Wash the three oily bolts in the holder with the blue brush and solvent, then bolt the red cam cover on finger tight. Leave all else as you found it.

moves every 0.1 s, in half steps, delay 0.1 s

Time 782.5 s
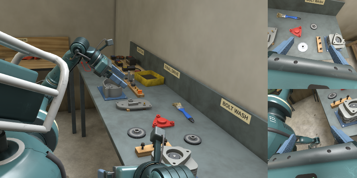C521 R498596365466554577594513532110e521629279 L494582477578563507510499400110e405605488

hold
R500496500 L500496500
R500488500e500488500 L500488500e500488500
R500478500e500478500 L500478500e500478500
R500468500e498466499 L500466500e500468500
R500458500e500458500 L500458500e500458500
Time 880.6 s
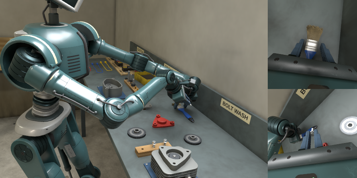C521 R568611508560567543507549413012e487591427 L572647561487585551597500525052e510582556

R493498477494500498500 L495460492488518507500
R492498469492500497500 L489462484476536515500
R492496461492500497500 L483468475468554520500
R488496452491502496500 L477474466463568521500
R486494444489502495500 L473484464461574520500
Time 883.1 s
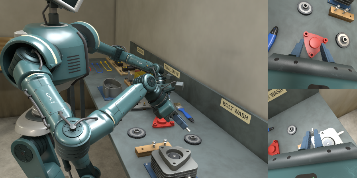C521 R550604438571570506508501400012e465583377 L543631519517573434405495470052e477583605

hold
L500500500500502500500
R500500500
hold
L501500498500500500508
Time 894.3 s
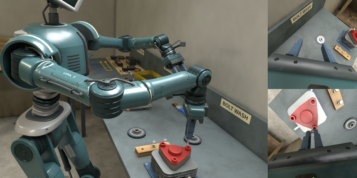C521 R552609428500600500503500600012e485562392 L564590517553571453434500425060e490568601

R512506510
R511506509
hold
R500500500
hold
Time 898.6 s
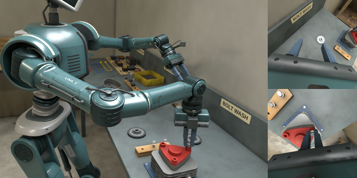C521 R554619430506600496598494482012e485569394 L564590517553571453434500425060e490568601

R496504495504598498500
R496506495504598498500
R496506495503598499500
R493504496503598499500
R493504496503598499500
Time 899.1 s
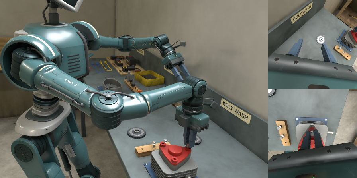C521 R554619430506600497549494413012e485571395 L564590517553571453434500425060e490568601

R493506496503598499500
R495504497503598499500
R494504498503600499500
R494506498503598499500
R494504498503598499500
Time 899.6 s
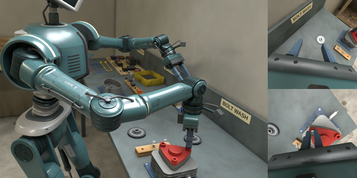C521 R554619430506600496464499407012e485574395 L564590517553571453434500425060e490568601

R494504498504596498500
R494504498504596498500
R494504501506598499500
R494504501506598499500
R494504501506598499500
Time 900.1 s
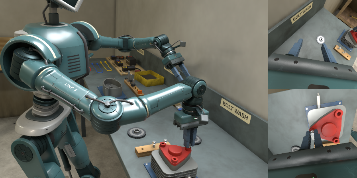C521 R554619430506600496409503459012e484576397 L564590517553571453434500425060e490568601

R496504500504598498500
R497504501504598498500
R497504501505594496500
R497504501504564498500
hold
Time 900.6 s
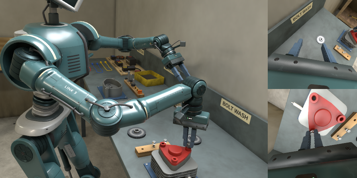C521 R554619430505600496413507549012e484579398 L564590517553571453434500425060e490568601

hold
R497504501500500500500
hold
R500500500
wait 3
R500502500497452501512
R497504501496404502500
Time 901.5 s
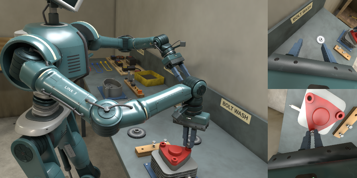C521 R554619430505600496415506553012e484580399 L564590517553571453434500425060e490568601

R497504501495382504500
R500500500495378504500
R500498500495378504500
R500498500495380504500
R500498500495378504500
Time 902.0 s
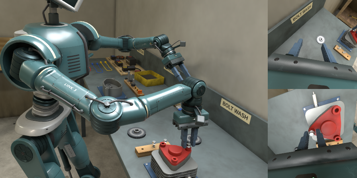C521 R553620430505600496409503460024e484576396 L564590517553571453434500425060e490568601

R502498501495378504500
R500500500495378504500
R500500500495378504500
R500498500495378504500
R500500500495380504500
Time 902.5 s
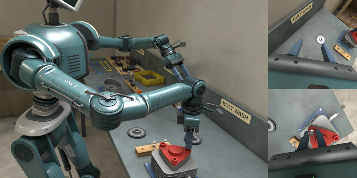C521 R553620430505600496495496400024e485572395 L564590517553571453434500425060e490568601

R501500498495380504500
R500500500497380505500
R500498500495378504500
R500498500495380504500
R500498500495378504500
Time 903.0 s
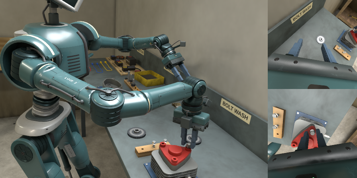C521 R553620430505600496580494440024e485568394 L564590517553571453434500425060e490568601

R500500500497380505500
R502500501495380504500
R502500501495380504500
R499498502495378504500
R500498500495378504500
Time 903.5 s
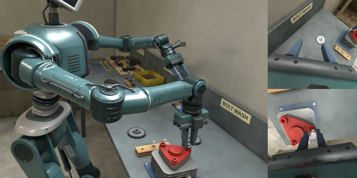C521 R553619430505600496585498553024e485566393 L564590517553571453434500425060e490568601

R500500500495380504500
R500500500495386504500
R500500500498428503500
R500500500500472500500
R500500500500496500500
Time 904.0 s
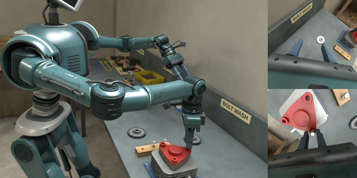C521 R553619430505600496506504600024e485564393 L564590517553571453434500425060e490568601

hold
hold
R501498503504500505500
R500496504508500510500
R501498503507500507500
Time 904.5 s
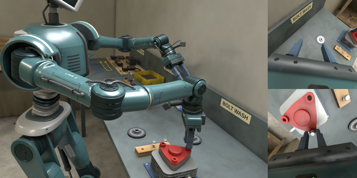C521 R553619430504600497504503600024e486564393 L564590517553571453434500425060e490568601

hold
hold
hold
R500500500
R500500500499500502476
hold
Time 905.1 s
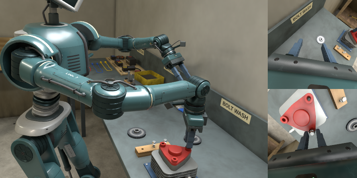C521 R553619430501600500503500600024e486564394 L564590517553571453434500425060e490568601

R500500500500500500500
hold
R501500503500508500500
R501500503500548500500
R501500503500592500500
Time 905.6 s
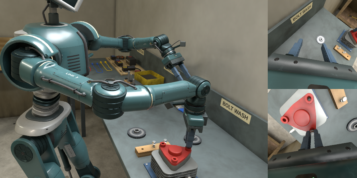C521 R553619430500600500506500600012e486564394 L564590517553571453434501425060e490568601

R499500502500618500500
R499500502499624502500
R499500502499622502500
R499500502499620502500e498516503
R499500502499620502500
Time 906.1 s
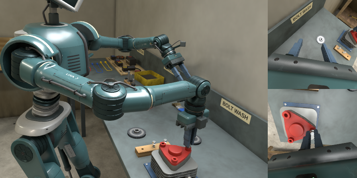C521 R553619430500600500580500560012e486565395 L564590517553571453434500425060e490568601

R499500502499622502500
R497500501499622502500
R497500501499622502500
R497500501499620502500
R497500501499622502500
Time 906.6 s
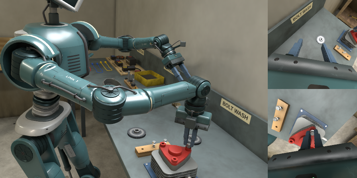C521 R554619430500600500590500457012e486568395 L564590517553571453434500425060e490568601

R497500501499622502500
R496500502499622502500
R496500502501622503500
R496500502501620503500
R496500502501622503500
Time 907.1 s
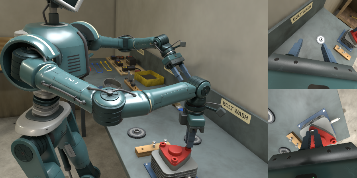C521 R554619430501600500492500400012e486569395 L564590517553571453434500425060e490568601

R496500502498620503500
R495500504500622504500
R495500504501622503500
R495502504499622502500
R495502504499620502500e500516507
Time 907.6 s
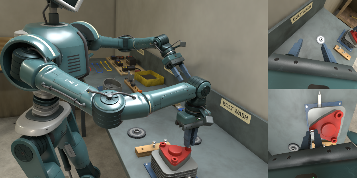C521 R554619430501600500407501463012e486572396 L564590517553571453434500425060e490568601

R497502505501622503500
R498502503501614503500
R498502503501574503500
hold
hold
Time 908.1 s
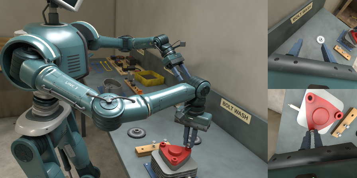C521 R554619430500600500416500554012e485574398 L563590517553571453434501425060e490568601

R498502503500500500500
hold
hold
R500500500500500500500
hold
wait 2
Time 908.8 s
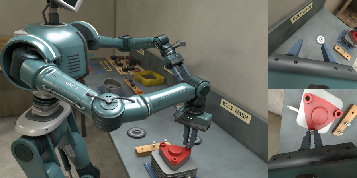C521 R554619430501600499418501557012e485575397 L564590517553571453434500425060e490568601

R499500502502450501512
R498500503502400501500
R499500502503380499500
R500500500501378498500
R500500500501380498500
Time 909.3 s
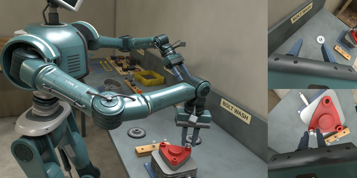C521 R553619430500600500400500494024e486573397 L564590517553571453434500425060e490568601

R500500500501378498500
R500500500501378498500
R500498500501378498500
R500500500501380498500
R500500500501380498500
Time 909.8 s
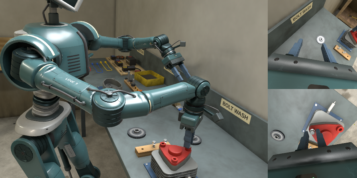C521 R553619430500600500460500408024e486570396 L564590517553571453434500425060e490568601

R500500500500380500500
R502498501501378498500
R502500501503378499500
R500500500503380499500
R498500499501378498500
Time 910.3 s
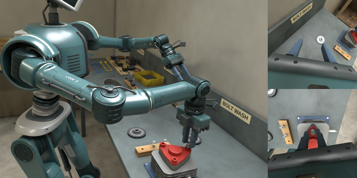C521 R553619430500600500562500422024e486568395 L564590517553571453434500425060e490568601

R500500500501378498500
R500500500501378498500
R500500500501378498500
R500500500501380498500
R500500500500380500500
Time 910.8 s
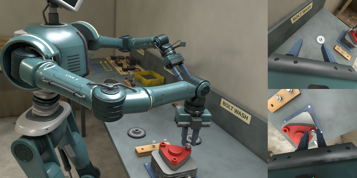C521 R553619430500600500600500509024e486566395 L564590517553571453434500425060e490568601

R501500498501378498500
R500500500501380498500
R500500500501378498500
R500500500501386498500
R500500500500426500500
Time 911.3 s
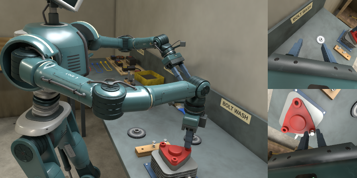C521 R553619430500600500539500592024e486564394 L564590517553571453434500425060e490568601

hold
R500500500500496500500
hold
R500500500500500500476
hold
hold
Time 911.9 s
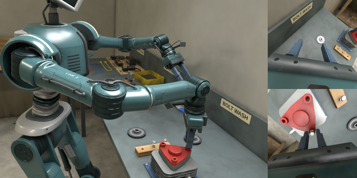C521 R553619430500600500507500600021e486564394 L564590517553571453434500425060e490568601

hold
R501500503500508500500
R501500503500548500500
R501500503500594500500
R501500503499618502500
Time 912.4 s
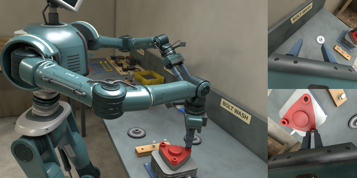C521 R553619430500600500512500599012e486564394 L564590517553571453434501425060e490568601

R499500502499622502500
R500500500500622500500
R500500500500622500500
R500500500499622502500
R498500499499622502500e497512501
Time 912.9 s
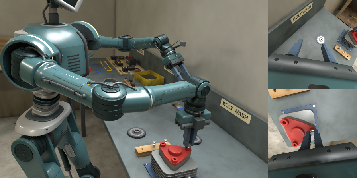C521 R554619430500600500596500528012e486565395 L564590517553571453434500425060e490568601

R497500501499622502500
R497500501499622502500
R497500501499622502500
R497500501499622502500
R496500500501622503500
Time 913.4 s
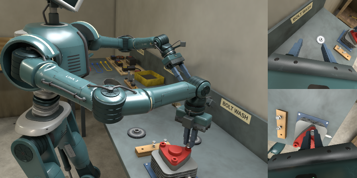C521 R554619430501600500569499428012e486567395 L564590517553571453434500425060e490568601

R494500501501622503500
R494500501500622504500
R494500501500622504500
R494500501498620503500
R495500504498622503500e497514505
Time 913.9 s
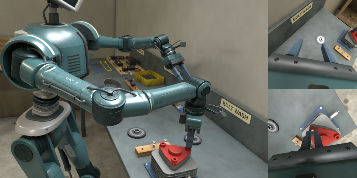C521 R554619430501600500467500405012e486569395 L564590517553571453434500425060e490568601

R495502504501622503500
R495502504501622503500
R495502504501622503500
R495502504501624503500
R497502505501622503500
